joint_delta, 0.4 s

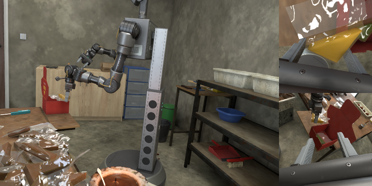R joints 53 30 -50 85 -63 16 0, 556 -57 355, -2 90 -44, 77 29 57, 54. L joints 8 -2 6 100 -17 -100 42, 485 266 133, 15 2 -99, 51 -86 6, 84. Torso joints 808. Base. Camera -340 1632 522, 21 -96 -19, -97 -23 10

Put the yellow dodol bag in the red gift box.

L648482421288527508548495 B500500500
